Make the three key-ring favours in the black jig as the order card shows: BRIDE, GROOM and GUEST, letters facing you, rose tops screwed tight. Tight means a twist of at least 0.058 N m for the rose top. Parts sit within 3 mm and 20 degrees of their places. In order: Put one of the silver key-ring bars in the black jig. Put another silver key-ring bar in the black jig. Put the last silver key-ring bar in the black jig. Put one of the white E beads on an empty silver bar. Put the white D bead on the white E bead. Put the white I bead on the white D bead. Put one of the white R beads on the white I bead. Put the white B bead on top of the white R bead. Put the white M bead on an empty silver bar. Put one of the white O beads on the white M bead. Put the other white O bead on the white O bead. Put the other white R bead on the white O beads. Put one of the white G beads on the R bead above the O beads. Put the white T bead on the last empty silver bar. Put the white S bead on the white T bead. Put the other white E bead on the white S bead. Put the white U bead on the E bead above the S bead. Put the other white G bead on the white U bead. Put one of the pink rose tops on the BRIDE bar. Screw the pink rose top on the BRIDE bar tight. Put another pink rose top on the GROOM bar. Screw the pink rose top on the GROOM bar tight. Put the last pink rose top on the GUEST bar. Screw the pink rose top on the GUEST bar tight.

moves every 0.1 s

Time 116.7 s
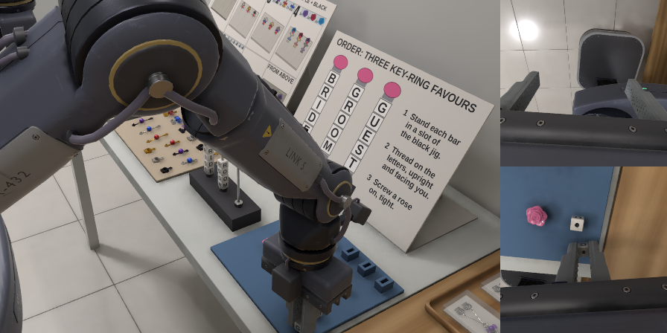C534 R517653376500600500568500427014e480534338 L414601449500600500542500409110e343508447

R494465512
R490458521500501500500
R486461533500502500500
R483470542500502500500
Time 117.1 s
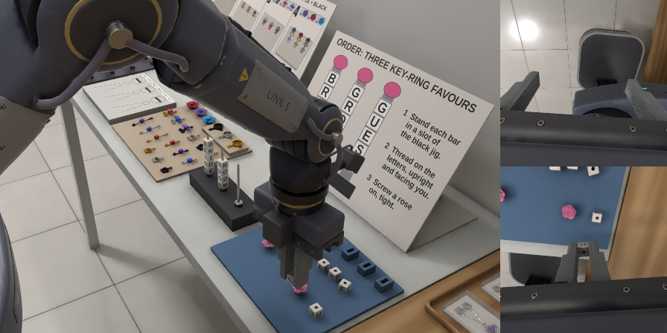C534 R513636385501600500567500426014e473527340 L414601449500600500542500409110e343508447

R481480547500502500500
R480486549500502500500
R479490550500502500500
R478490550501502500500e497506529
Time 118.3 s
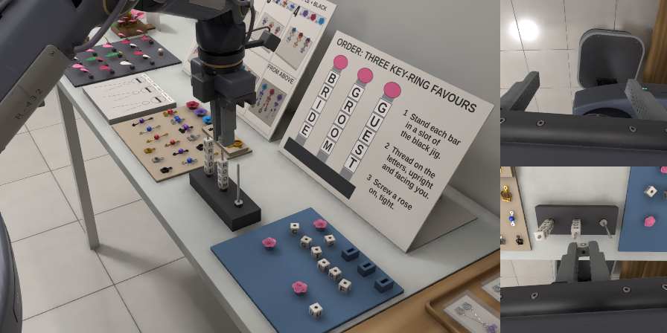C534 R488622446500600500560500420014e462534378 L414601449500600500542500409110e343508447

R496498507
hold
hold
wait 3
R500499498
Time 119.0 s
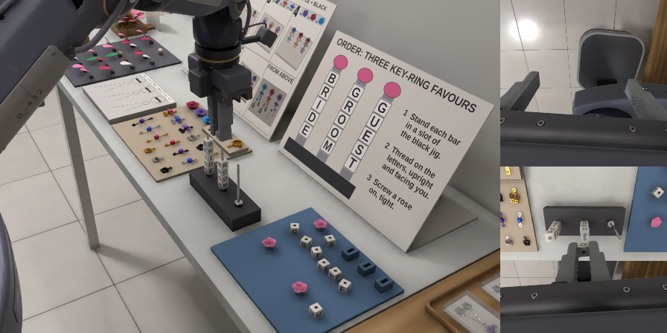C534 R487622448500600500560500420014e462535380 L414601449500600500542500409110e343508447

hold
hold
hold
R500505498
R501511498
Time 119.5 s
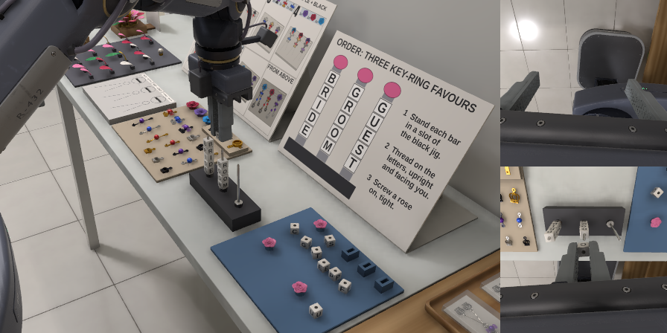C534 R487622448500600500560500420014e462535380 L414601449500600500542500409110e343508447

R500514498
R500512499
R500512499
R500513498
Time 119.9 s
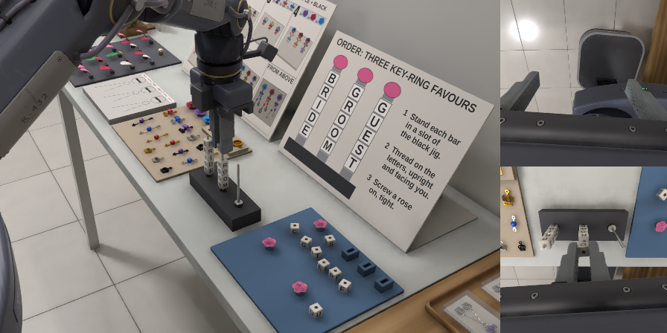C534 R488628448500600500560500420014e463537381 L414601449500600500542500409110e343508447

R499510498
R499506499500500500514
R500503499500500500507
hold
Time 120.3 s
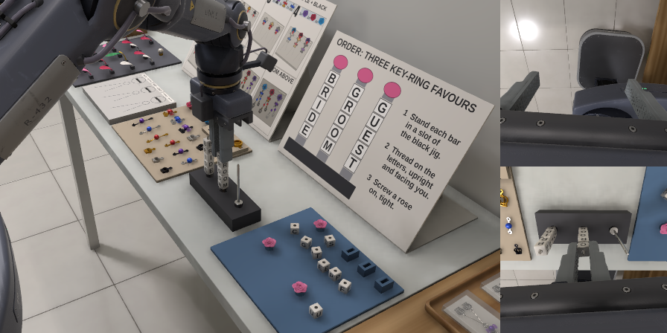C534 R488632448500600500560500420014e463539382 L414601449500600500542500409110e343508447

hold
hold
hold
hold
hold
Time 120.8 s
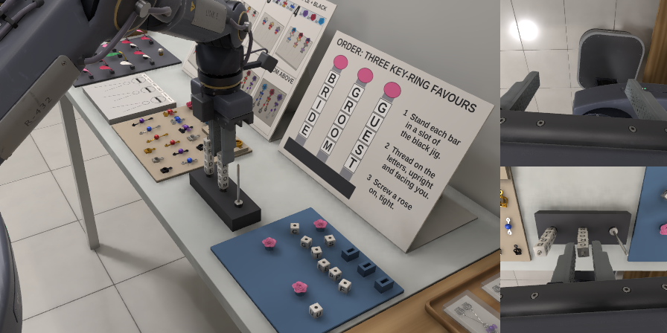C534 R488632448500600500560500420021e464539382 L414601449500600500542500409110e343508447

R499489499
R501478498500499500500
R508471490500493500500
R517473480500485500500
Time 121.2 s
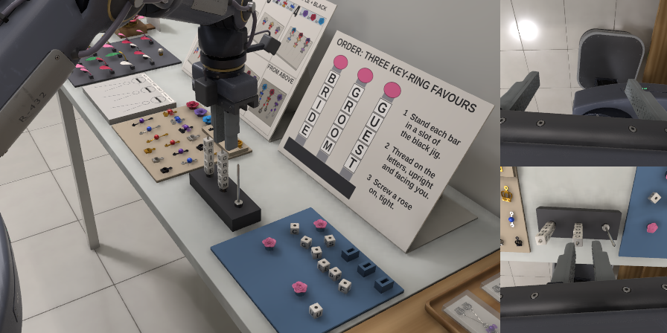C534 R489624446500600500563500423021e463536379 L414601449500600500542500409110e343508447

R528483470500476500500
R536494463500469500500
R540499460500466500500
R538502461500467500500
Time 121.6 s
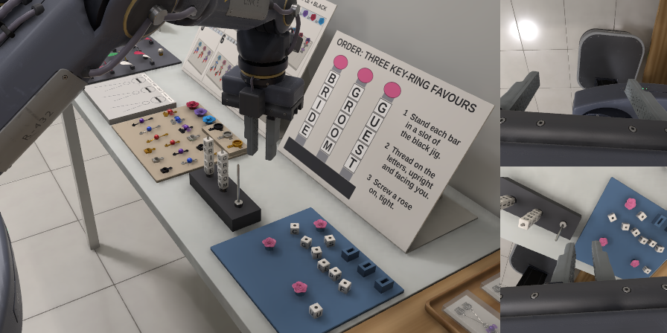C534 R506620430500600500592500461021e471534367 L414601449500600500542500409110e343508447

R538507461500467500500
R537516462500468500500e523515473
R532527468500472500500
R526537474500477500500
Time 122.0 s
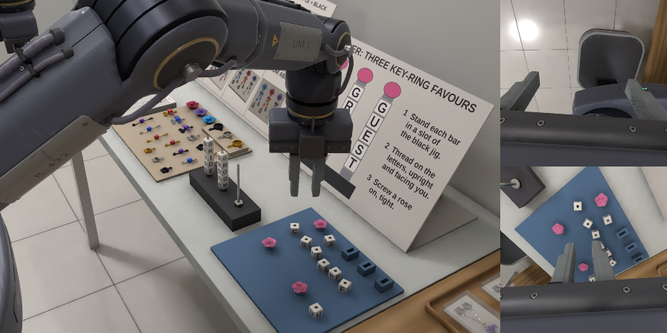C534 R520627417500600500600500500021e480540356 L414601449500600500542500409110e343508447

R517543482500484499500
R510542489500491499500
R504532495
R501520498500499500500
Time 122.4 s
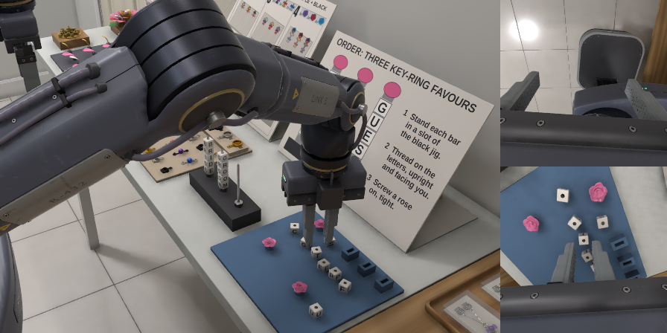C534 R525645411500600500599500516021e486549355 L414601449500600500542500409110e343508447

R499508499
hold
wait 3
R499499500
R499499501
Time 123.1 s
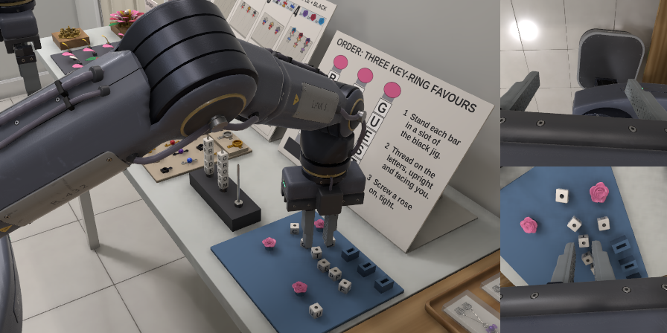C534 R525647411500600500599500517021e486550355 L414601449500600500542500409110e343508447

hold
hold
hold
R499506499
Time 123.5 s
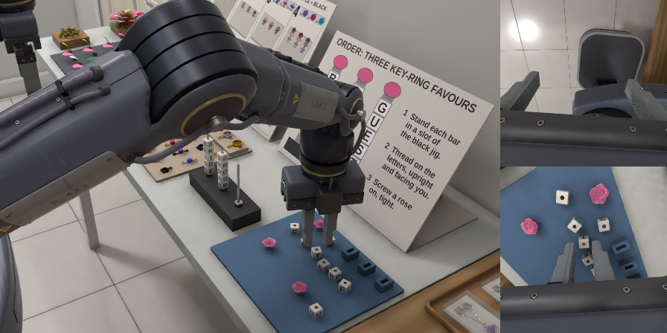C534 R525647412500600500599500517021e486550355 L414601449500600500542500409110e343508447

R499512498
R500514498
R500511499
R499506499
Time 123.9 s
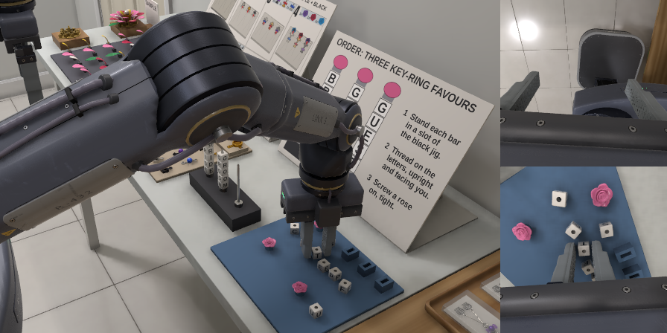C534 R525653411500600500599500517021e487553356 L414601449500600500542500409110e343508447

hold
hold
R500499500500499500487
hold
hold
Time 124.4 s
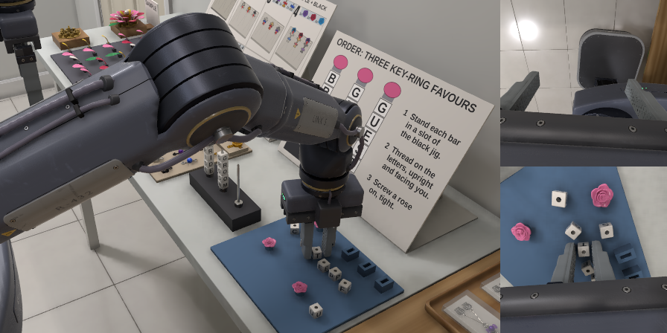C534 R525653411500600500598500517021e487553356 L414601449500600500542500409110e343508447

R499500499
hold
hold
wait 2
R499489500501501500500
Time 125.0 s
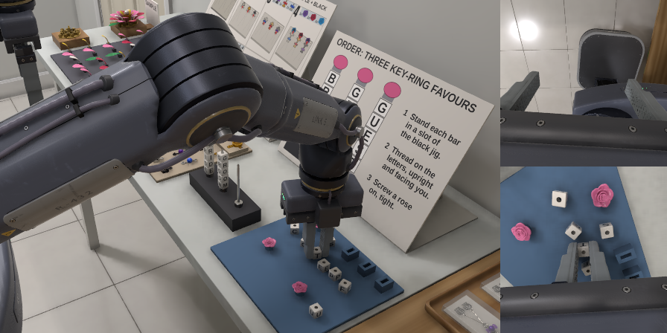C534 R525653411500600500598500518014e487553356 L414601449500600500542500409110e343508447

R497478501501504500500
R490463507500510499500
R482456514499517500500
R474457521500526500500
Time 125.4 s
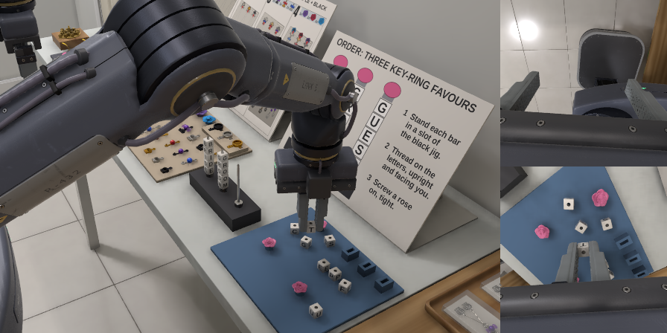C534 R522641414501600500600499507014e482544356 L414601449500600500542500409110e343508447

R468464526500534500500
R463472530500540500500
R460477532500543501500
R461482531500542501500e478488522
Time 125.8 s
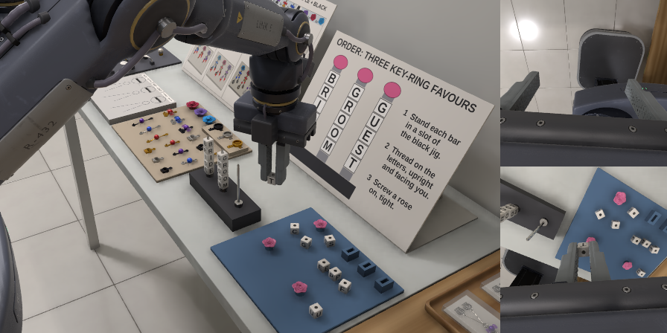C534 R508627425501600500589499455014e472534365 L414601449500600500542500409110e343508447

R466485528500537500500e481492519
R475490520501527500500e485494515
R484493512501518500500e489496510
R493496505
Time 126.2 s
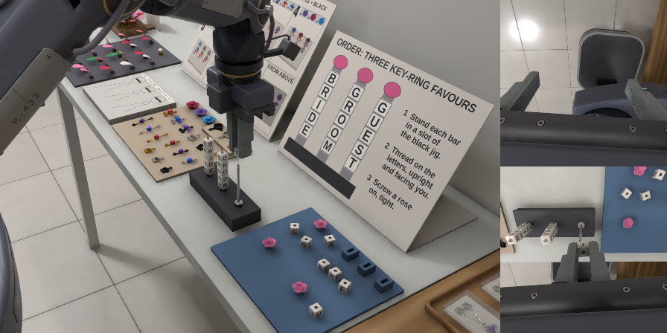C534 R495622437500600500557500418014e465531371 L414601449500600500542500409110e343508447

R497498501500502500500
hold
hold
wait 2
R500500498
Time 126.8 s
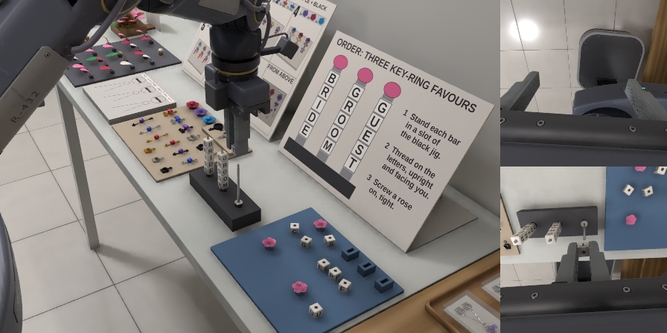C534 R494621437500600500555500417014e464531371 L414601449500600500542500409110e343508447

hold
hold
R500499499500501500500
hold
hold
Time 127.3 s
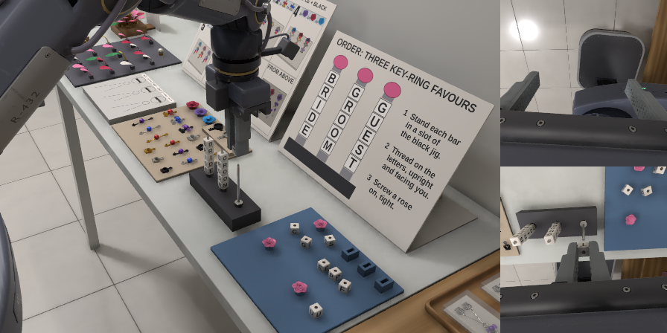C534 R495621437500600500554500416014e465531371 L414601449500600500542500409110e343508447

R500506499
R500512499
R500513499
R500511500
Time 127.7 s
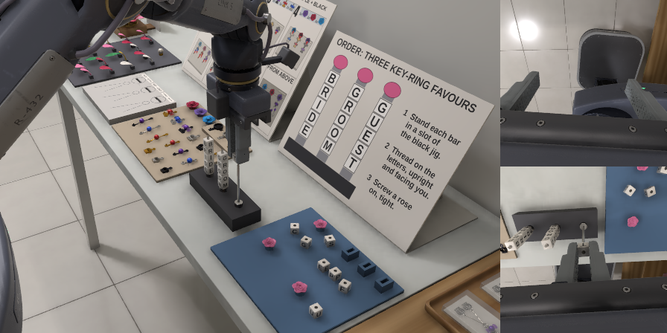C534 R495625437500600500554500416014e465533373 L414601449500600500542500409110e343508447

R500514499
R500519499
R499526499
R499531499
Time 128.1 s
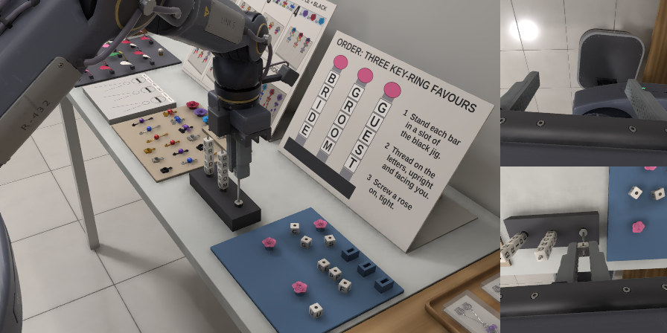C534 R495632437500600500554500416014e467536375 L414601449500600500542500409110e343508447

R499528499
R500523499
R500516499
R500509499501500500514
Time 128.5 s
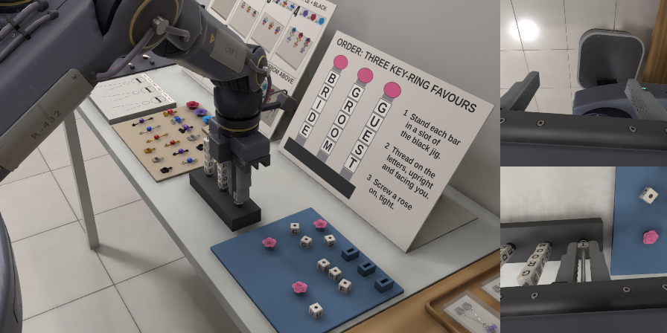C534 R495644437500600500555500416014e469542378 L414601449500600500542500409110e343508447

R499504499500499500507
hold
R499500499500500500500
hold
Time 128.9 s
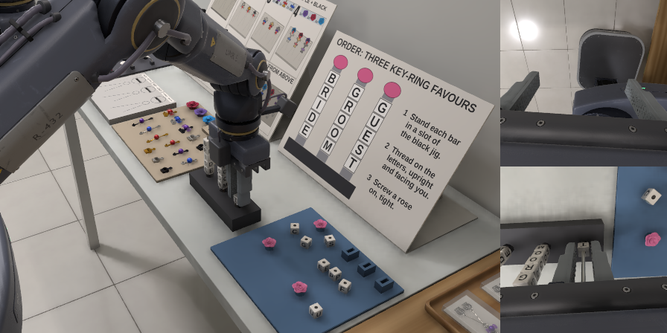C534 R495646437500600500555500417018e469542378 L414601449500600500542500409110e343508447

hold
hold
hold
R500490500
R500480499
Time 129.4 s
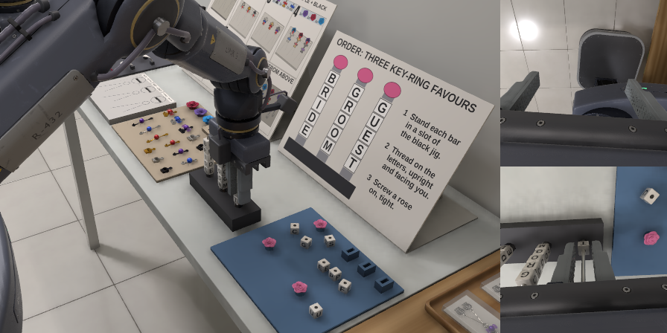C534 R495645437500600500555500416021e469541378 L414601449500600500542500409110e343508447

R499466499
R499455499
R500449499
R502452498
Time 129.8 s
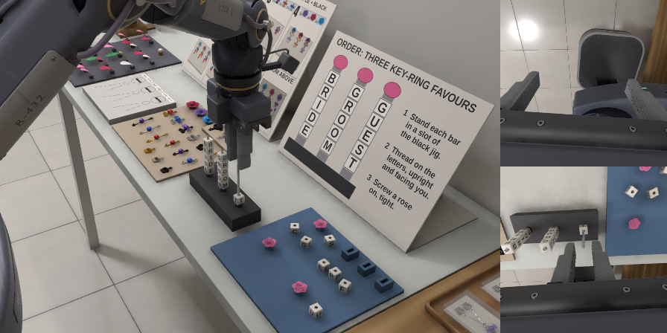C534 R495624437500600500555500416021e465533373 L414601449500600500542500409110e343508447

R511464493500503500500
R522484487500506500500
R531508483500507500500
R534525481500508500500
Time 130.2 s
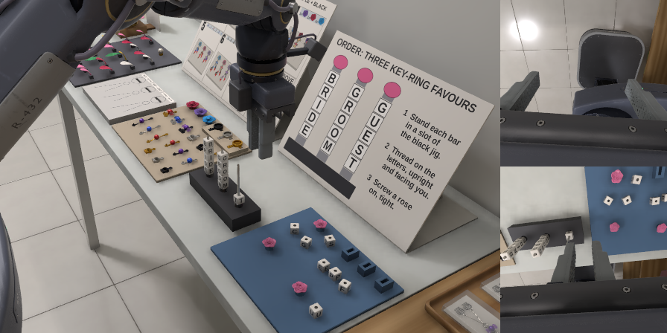C534 R503619433500600500549500413021e467532369 L414601449500600500542500409110e343508447

R534533481500508500500
R533533482500508500500
R534534481500508500500
R533532482500508499500
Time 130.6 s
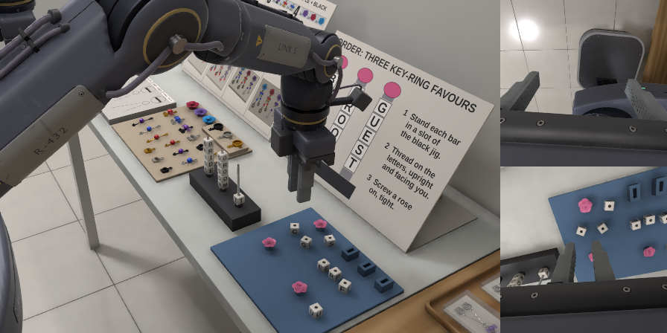C534 R518634425500600500538500408021e475542369 L414601449500600500542500409110e343508447

R530529483500507499500
R527526484501507500500
R519518489501505500500
R512511493
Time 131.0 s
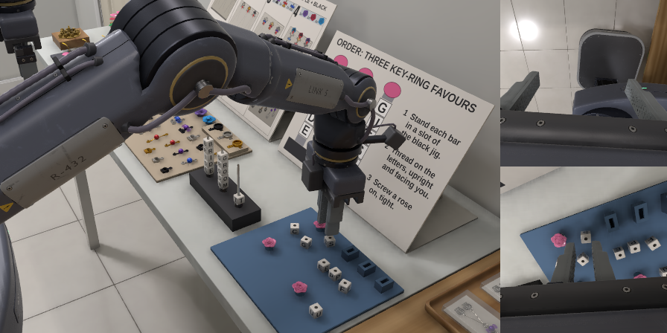C534 R530646419499600500529500404021e481551368 L414601449500600500542500409110e343508447

R505504497500501499500
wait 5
R499499500
hold
R499499500
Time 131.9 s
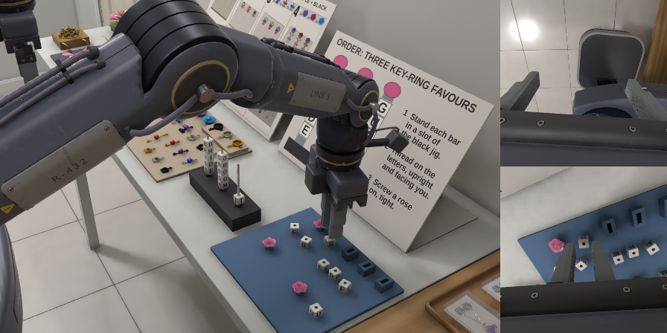C534 R531647418500600500528500404021e482553369 L414601449500600500542500409110e343508447

hold
hold
R499506499
R498513499
R499514498
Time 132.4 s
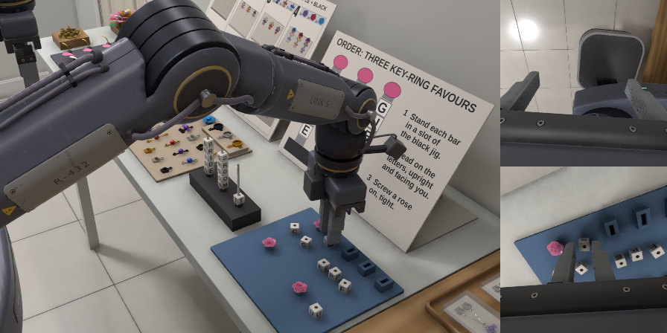C534 R531650419500600500528500404021e482554369 L414601449500600500542500409110e343508447

R500511499
hold
R499501499
hold
R499499499500500500487
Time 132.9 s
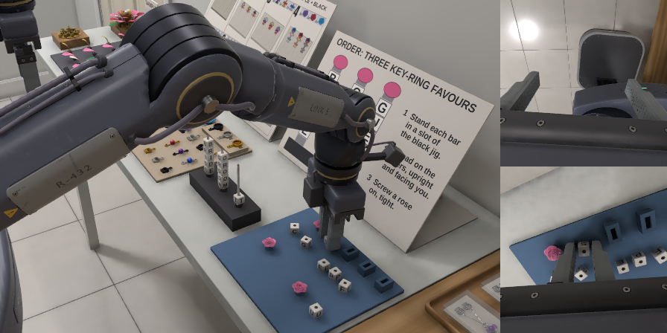C534 R531653418500600500528500404021e483556369 L414601449500600500542500409110e343508447

hold
hold
hold
hold
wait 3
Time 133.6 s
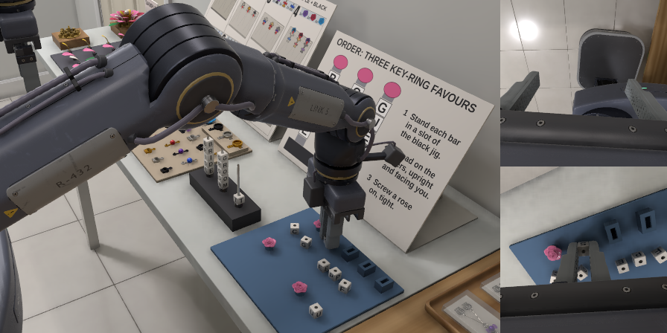C534 R531653418500600500528500404014e483556370 L414601449500600500542500409110e343508447

R499492500e501498496
R498483500
R493470502500498500500
R486461506500496500500
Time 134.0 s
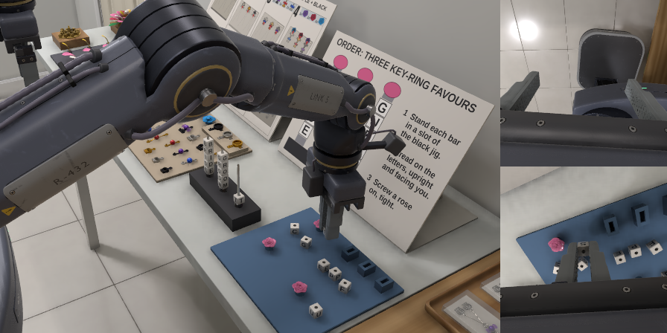C534 R530646419500600500529500404014e482551368 L414601449500600500542500409110e343508447

R478460511500495500500
R470465514500494500500
R465471517500492500500
R462476518500491500500
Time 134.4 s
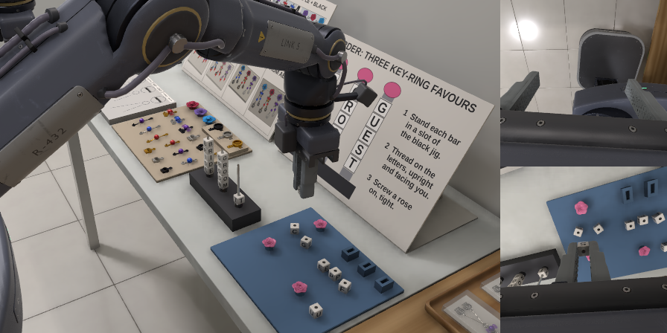C534 R518631425501600501538500408014e474540368 L414601449500600500542500409110e343508447

R460481519499491501500
R460485520500491501500
R463487519500491500500
R467488515500492500500
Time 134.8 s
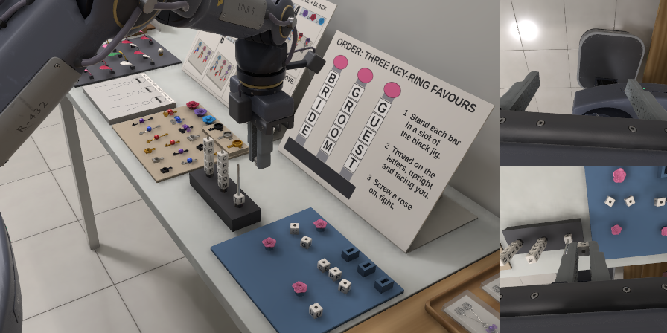C534 R501624434500600500551500414014e467533370 L414601449500600500542500409110e343508447

R477491510500495500500
R486495505500497500500
R493498502
hold
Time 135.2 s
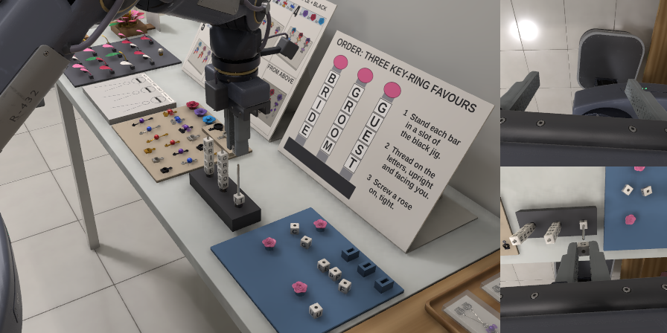C534 R494621437500600500555500417014e464531372 L414601449500600500542500409110e343508447

hold
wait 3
R500500498
hold
hold
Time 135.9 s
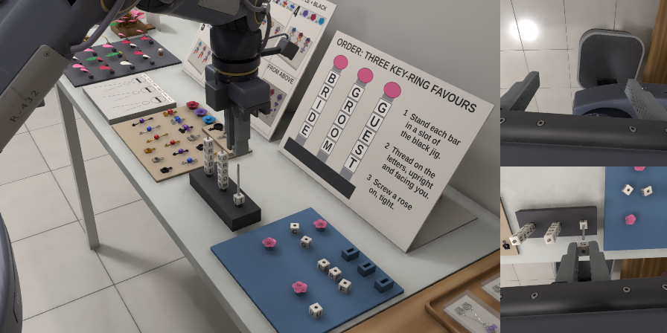C534 R494621437500600500555500417014e464531372 L414601449500600500542500409110e343508447

hold
R500505499
R500511499
R499512499
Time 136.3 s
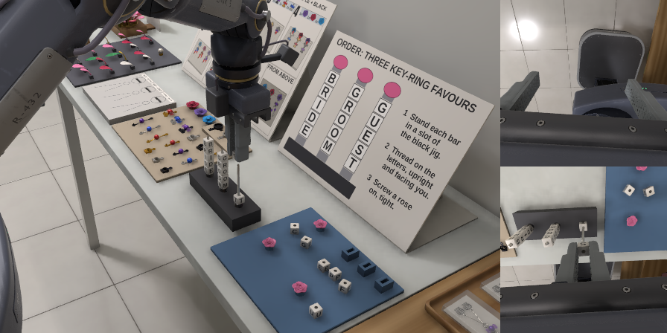C534 R494624437500600500555500417014e465532372 L414601449500600500542500409110e343508447

R499512499
R500517499
R500524499
R499528499
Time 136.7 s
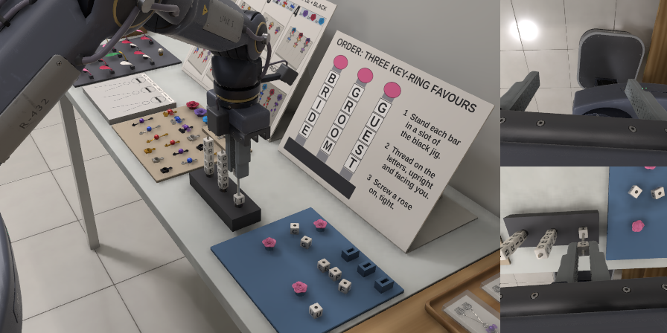C534 R494632437500600500555500417014e466535374 L414601449500600500542500409110e343508447

R499528499501500500500
R500522499
R500513499500500500514
R500505499500500500507
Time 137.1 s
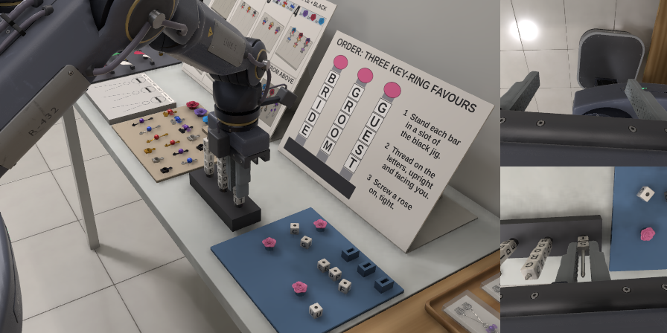C534 R494642437500600500555500417014e468540377 L414601449500600500542500409110e343508447

hold
R499500499
hold
hold
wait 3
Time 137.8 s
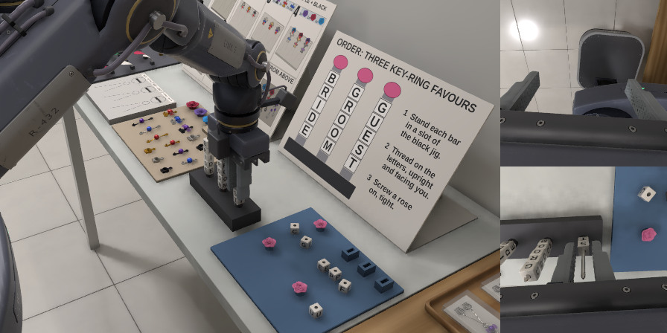C534 R494642437500600500555500417021e468540377 L414601449500600500542500409110e343508447

R500490499
R500478499
R499463500
R501455498500502500500
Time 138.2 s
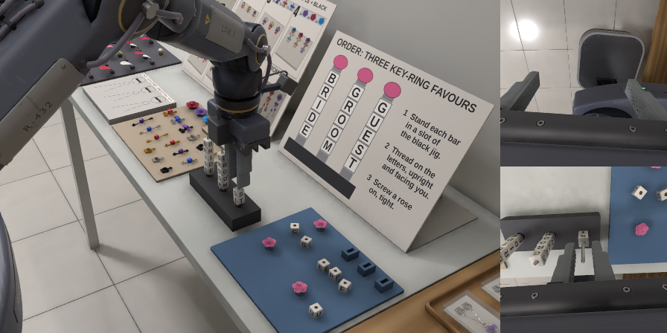C534 R494634437500600500555500417021e467536375 L414601449500600500542500409110e343508447

R508459490500512500500
R517473481500524500500
R525497474500534500500e506497488
R529519470500541501500
